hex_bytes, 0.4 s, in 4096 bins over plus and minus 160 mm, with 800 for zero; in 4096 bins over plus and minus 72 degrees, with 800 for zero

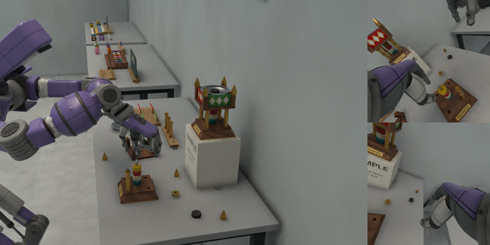R -102 578 1085, 2 100 1, 99 -2 -15, 26, tips 15 19 125, 15 76 126, 6 44 75, -10 41 65. L -169 654 1266, 2 100 -1, -100 2 2, 17, tips 15 -24 124, 15 -69 126, 6 -43 72, -10 -41 65. Base. Camera 833, 1 40 92, 100 -2 0

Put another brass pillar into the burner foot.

800800800800800800BAC8008008008008008008008008008008008003AC71876C800800800D348008008008008008008097FE814800800800800800800
